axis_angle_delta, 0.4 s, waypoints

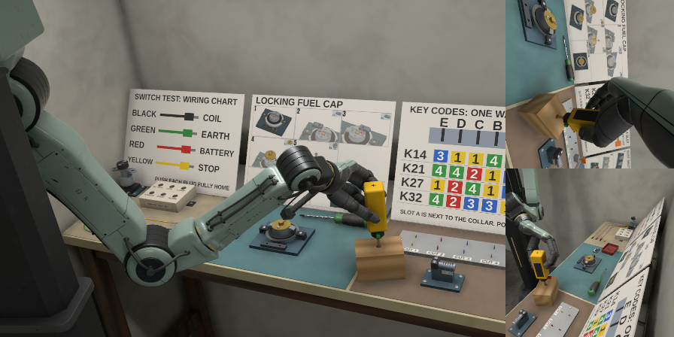R 336 -584 169, 7 -65 -76, 99 10 0, 36, tips 19 29 148, 27 83 150, 5 84 150, -16 83 145. Camera -899 -640 949, 86 21 -46, 15 -98 -16

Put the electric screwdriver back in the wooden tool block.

position: 0.0 0.0 -0.1; rotation: -0.21 0.97 -0.09 0.1; gripper: 2.3; thumb: 0.0 -0.1 0.0; index: 0.0 0.1 0.0; middle: 0.0 0.1 0.0; ring: 0.0 0.1 0.0
